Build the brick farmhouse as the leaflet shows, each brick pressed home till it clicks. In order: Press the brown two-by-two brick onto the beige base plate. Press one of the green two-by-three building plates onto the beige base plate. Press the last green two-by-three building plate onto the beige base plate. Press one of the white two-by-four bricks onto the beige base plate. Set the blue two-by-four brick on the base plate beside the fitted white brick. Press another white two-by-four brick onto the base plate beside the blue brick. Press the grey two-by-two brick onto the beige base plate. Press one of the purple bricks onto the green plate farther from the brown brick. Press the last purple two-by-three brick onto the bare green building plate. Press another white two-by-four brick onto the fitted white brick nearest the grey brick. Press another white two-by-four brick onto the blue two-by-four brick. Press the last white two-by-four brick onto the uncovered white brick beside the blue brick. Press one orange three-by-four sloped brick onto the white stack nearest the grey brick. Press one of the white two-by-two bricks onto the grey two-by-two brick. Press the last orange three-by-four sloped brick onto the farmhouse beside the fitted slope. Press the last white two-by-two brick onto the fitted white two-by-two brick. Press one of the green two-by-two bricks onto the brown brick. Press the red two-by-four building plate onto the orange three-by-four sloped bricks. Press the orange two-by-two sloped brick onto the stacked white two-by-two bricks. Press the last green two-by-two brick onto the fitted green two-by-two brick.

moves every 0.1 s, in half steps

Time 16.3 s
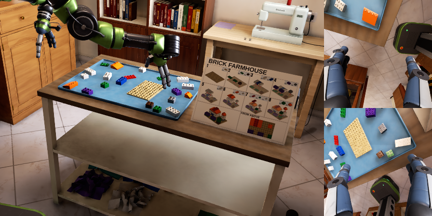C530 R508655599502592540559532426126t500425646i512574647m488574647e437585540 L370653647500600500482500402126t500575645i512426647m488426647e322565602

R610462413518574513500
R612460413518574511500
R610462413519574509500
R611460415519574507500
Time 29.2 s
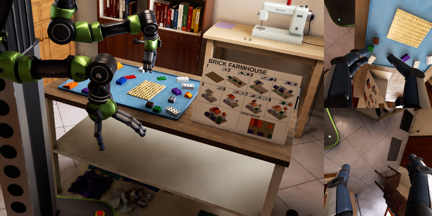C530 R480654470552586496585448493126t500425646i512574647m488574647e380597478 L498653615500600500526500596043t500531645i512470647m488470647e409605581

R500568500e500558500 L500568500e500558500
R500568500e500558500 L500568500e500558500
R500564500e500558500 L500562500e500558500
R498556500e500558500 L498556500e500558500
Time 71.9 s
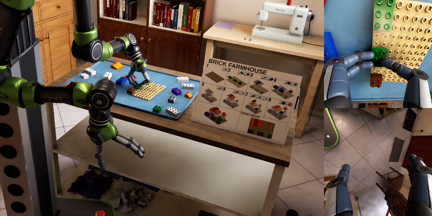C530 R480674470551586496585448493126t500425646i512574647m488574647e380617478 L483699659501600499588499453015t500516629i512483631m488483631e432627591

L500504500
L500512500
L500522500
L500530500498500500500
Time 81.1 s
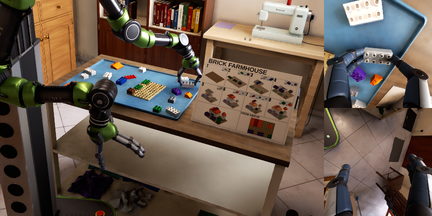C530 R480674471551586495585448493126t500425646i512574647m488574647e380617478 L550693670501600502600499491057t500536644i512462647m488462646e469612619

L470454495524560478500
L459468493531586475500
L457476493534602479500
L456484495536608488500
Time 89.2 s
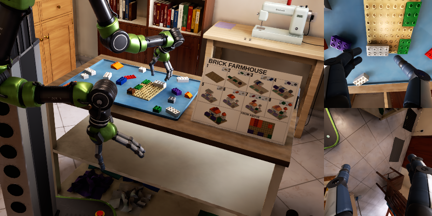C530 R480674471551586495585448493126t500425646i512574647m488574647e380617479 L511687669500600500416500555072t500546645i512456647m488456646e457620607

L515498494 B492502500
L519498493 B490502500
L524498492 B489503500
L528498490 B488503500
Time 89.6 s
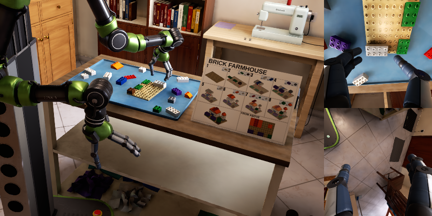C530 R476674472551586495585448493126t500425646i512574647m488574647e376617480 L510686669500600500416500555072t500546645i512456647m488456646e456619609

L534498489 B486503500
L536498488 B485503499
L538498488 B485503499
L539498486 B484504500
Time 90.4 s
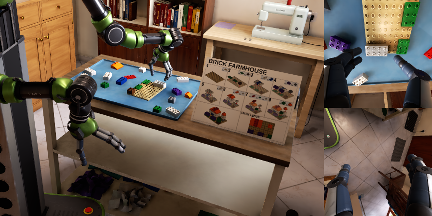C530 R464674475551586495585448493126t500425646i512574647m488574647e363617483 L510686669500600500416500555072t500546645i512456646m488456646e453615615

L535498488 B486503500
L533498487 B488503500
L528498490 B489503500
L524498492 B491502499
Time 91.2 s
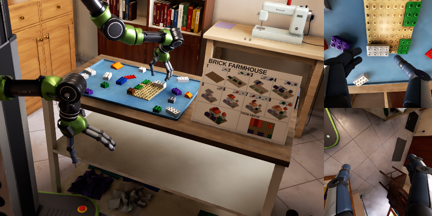C530 R456674477551586495585448493126t500425646i512574647m488574647e356617485 L511687669500600499417500555072t500546645i512456646m488456646e453610618

L500498498
hold
hold
hold
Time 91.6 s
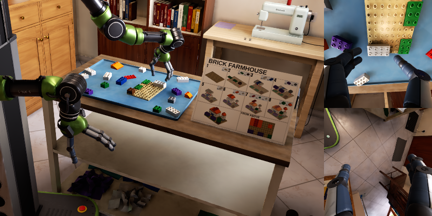C530 R456674477551586495585448493126t500425646i512574647m488574647e356617485 L512687669500600500417500555072t500546645i512456646m488456646e453610619

hold
L480484501500516500500
L457472503500534500500
L420468507500562500500
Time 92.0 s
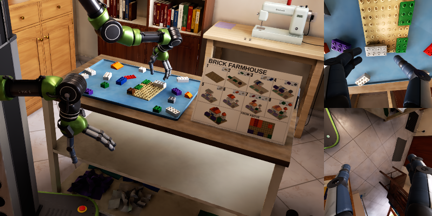C530 R456674477551586495585448493126t500425646i512574647m488574647e356617485 L510685669500600499420501560072t500545645i512456646m488456646e450613617

L389472508500584498500
L367482510502600498500
L356490511502608500500
L354500512504608501500
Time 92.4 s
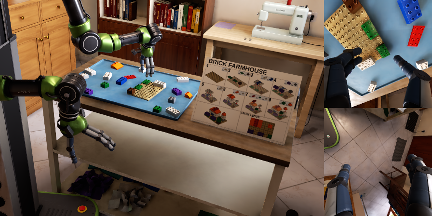C530 R455674477551586495585448493126t500425646i512574647m488574647e356617485 L489682671501600499465502594072t500545645i512456646m488456646e427624607

L356508512504608501500
L358518513502604500500
L364524512502598500500
L389532512504578499500
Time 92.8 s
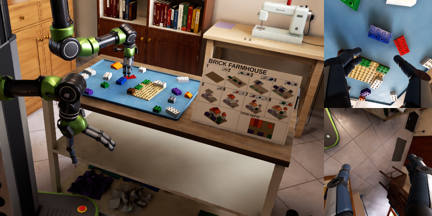C530 R456674477551586495585448493126t500425646i512574647m488574647e356617485 L467685673500600498520502598072t500545645i512456646m488456646e407627594

L417536509504558499500
L452528506504534499500
hold
L492506501
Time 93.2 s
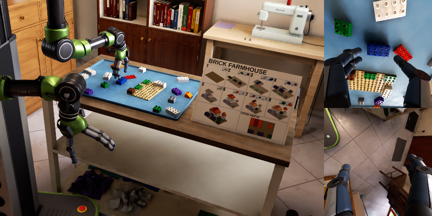C530 R456674477552586495585448493126t500425646i512574647m488574647e356617485 L459689675501600500539500592072t500545645i512456646m488456646e402627588

L496502499
hold
hold
L498520500500502502500
L498538500
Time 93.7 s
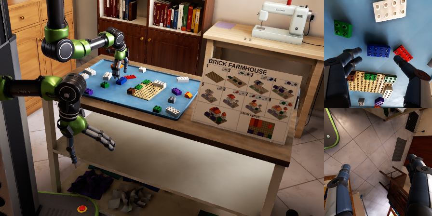C530 R456674477551586495585448493126t500425646i512574647m488574647e356617485 L459690675500600500539500592072t500545645i512456646m488456646e402627588

L498550500500504502500
L498546500
L498530500
L498516500
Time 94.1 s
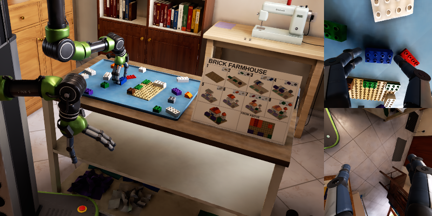C530 R456674477551586495585448493126t500425646i512574647m488574647e356617485 L459697675499600500541500591072t500545645i512456646m488456646e403627589

L500504500
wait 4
L500500500
hold
hold
L500500500
hold
hold
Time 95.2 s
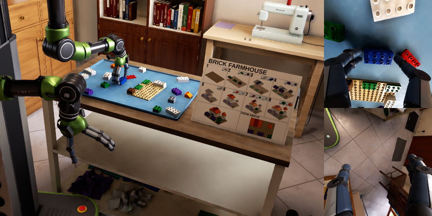C530 R456674477552586495585448493126t500425646i512574647m488574647e356617485 L459698675500600500541500591072t500545645i512456646m488456646e403627589

Lt500495500i500505500m500505500
hold
Lt500495500i500505500m500505500
Lt500495500i500505500m500505500
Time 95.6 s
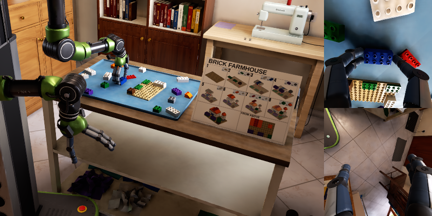C530 R456674477551586495585448493126t500425646i512574647m488574647e356617485 L459698675500600500541500591064t500541645i512460647m488460646e403627589

Lt500495500i500505500m500505500
Lt500499500i500505500m500505500
Lt500494500
Lt500481496i500513498m500513498
Lt500469492i500521496m500521496
Lt500468490i500525495m500524495
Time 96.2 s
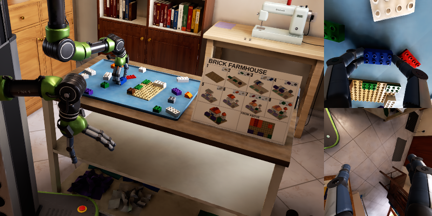C530 R456674477551586495585448493126t500425646i512574647m488574647e356617485 L459698675500600500541500591058t500538645i512462647m488463646e403627589

L504488499500496500500t500468490i500527494m500527494
L515466496500488500500
L540450488498466500500
L572444480498438500500
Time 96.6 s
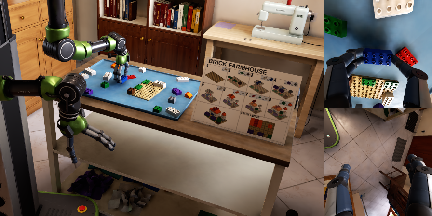C530 R456674477552586495585448493126t500425646i512574647m488574647e356617485 L461694674500600500535501594057t500537645i512462647m488462646e403627590

L602450472498412500500
L623460468500394500500
L631470467502384500500
L635476468502380500500
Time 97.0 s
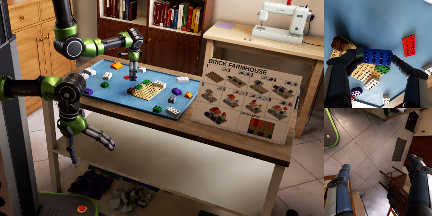C530 R455674477552586495585448493126t500425646i512574647m488574647e356617485 L475688670500600498493502600057t500537645i512462647m488462646e413627599

L633484467500380500500
L629492467500382500500
L615502468500392500500
L589512474500414500500
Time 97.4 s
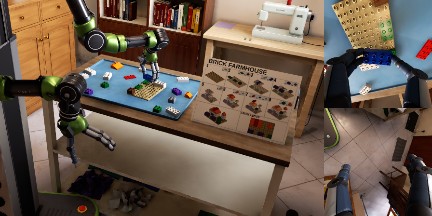C530 R456674477551586495585448493126t500425646i512574647m488574647e356617485 L499687664501600499429502571057t500537645i512462647m488462646e436621610

L560518482500440500500
L534514489498464500500
L517508495498480500500
L507502497
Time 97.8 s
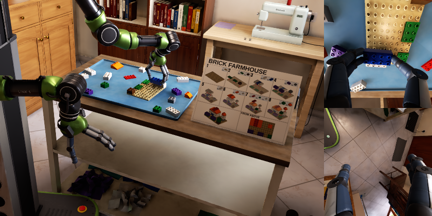C530 R456674477551586495585448493126t500425646i512574647m488574647e356617485 L507689662501600499413501549057t500537645i512462647m488462646e447615614

hold
hold
hold
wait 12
L496500497502500498500
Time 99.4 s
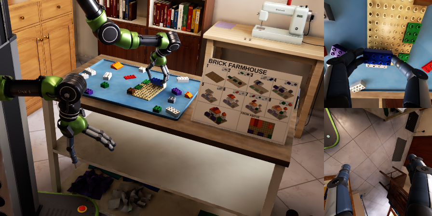C530 R456674477551586495585448493126t500425646i512574647m488574647e356617485 L507690662501600498412502548057t500537645i512462647m488462646e448614615

L497506495
L495518495
L496526497
L498528500
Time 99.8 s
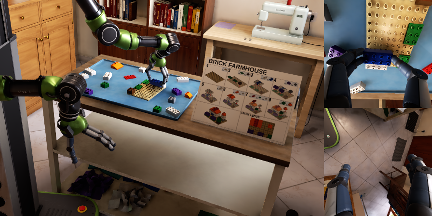C530 R456674477551586495585448493126t500425646i512574647m488574647e356617485 L507692661501600499412502548057t500537645i512462647m488462646e447615614

L502520502
L502514502
L504510501
L502506500
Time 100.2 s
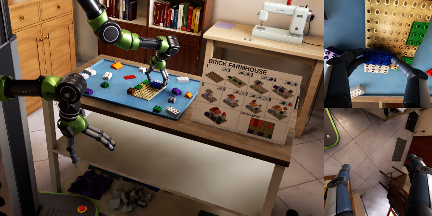C530 R456674477551586495585448493126t500425646i512574647m488574647e356617485 L507695662502600499412502548057t500537645i512462647m488462646e449614615

L502504500
hold
L498502502
L495502503
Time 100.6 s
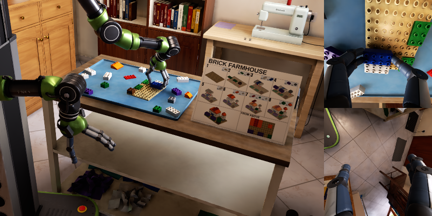C530 R456674477551586495585448493126t500425646i512574647m488574647e356617485 L508696662501600499412502548057t500537645i512462647m488462646e450613616

L493502505
hold
L493500503
L496500501502500500500
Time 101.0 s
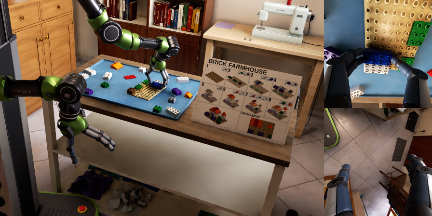C530 R456674477551586495585448493126t500425646i512574647m488574647e356617485 L507696662502600499412502548057t500536644i512462647m488462646e449613616

L498502498
L498510498
L498520498
L498528498498500498500
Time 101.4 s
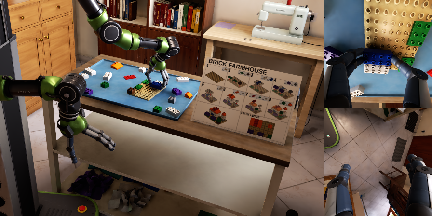C530 R455674477552586495585448493126t500425646i512574647m488574647e356617485 L507696662502600500412502547057t500536644i512462647m488462646e449613616

L498532498
L498530500496500497500
L498528500498500498500
hold
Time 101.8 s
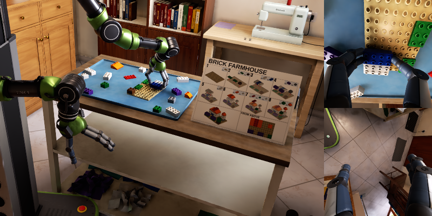C530 R455674477552585496585448492126t500425646i512574647m488574647e356617485 L507697662503600500412503547057t500536644i512462646m488462646e450612616

L496526499
L498516498498500500500
L498506498500500502500
L498504498
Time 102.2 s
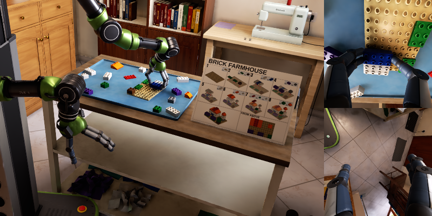C530 R455675477552586496585448492126t500425646i512574647m488574647e356617485 L507697662503600500412502547057t500537644i512462646m488462646e450613616

hold
hold
hold
L498500500t500476494i500520496m500520496
L496498499t500492499i500507499m500507499
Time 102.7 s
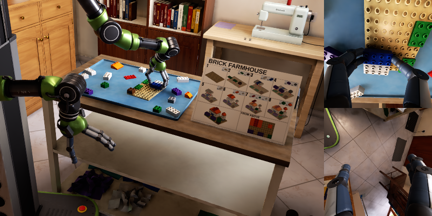C530 R456674477552586495585448493126t500425646i512574647m488574647e356617485 L507697662502600500412502547057t500537644i512462646m488463646e449613616

L496494499t500501500i500499500m500499500
L496488499t500502500i500498500m500498500
L496468499t500503500i500497500m500497500
L492446501502504498500t500504500i500496500m500496500
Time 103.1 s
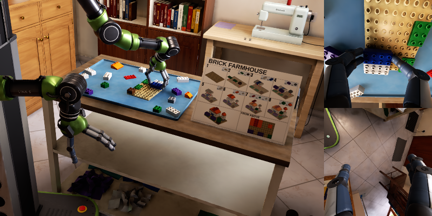C530 R456674477551586495585448493126t500425646i512574647m488574647e356617485 L507695662502600500412502547062t500539644i512460647m488460646e449614615

L462434512502522498500t500507501i500495500m500495500
L423434524502542500500t500505501i500497500
L389444536502560502500i500498500m500498500
L367458545502570502500
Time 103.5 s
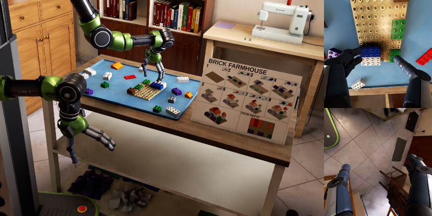C530 R456674477551586495585448493126t500425646i512574647m488574647e356617485 L499686665503600500421502562072t500545645i512456647m488456646e437620611

L358472547502574502500
L354482549502574502500
L354488549504574503500
L354494551504572503500
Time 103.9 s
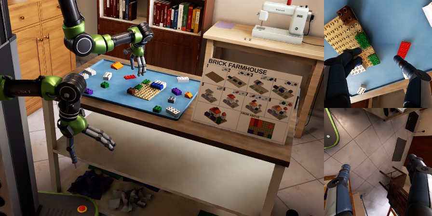C530 R456674477551586495585448493126t500425646i512574647m488574647e356617485 L477682673502600499452502587072t500545645i512456647m488456646e418626603

L354500551504572503500
L356506549504570503500
L358516549504568503500
L365524546504564503500
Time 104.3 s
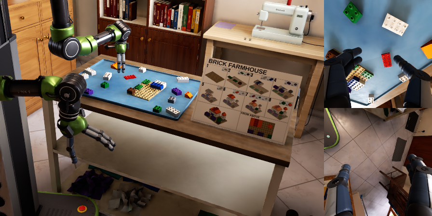C530 R456674477551586495585448493126t500425646i512574647m488574647e356617485 L457682680501600499484501599072t500545645i512456647m488456646e406627594

L386534540504552501500
L414540528502540500500
L448532518
hold
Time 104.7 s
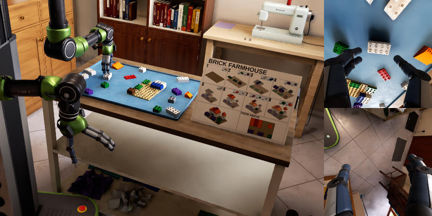C530 R455674477552586495585448493126t500425646i512574647m488574647e356617485 L439688687501600500513500599072t500545645i512456647m488456646e404627590

hold
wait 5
L500500498
hold
hold
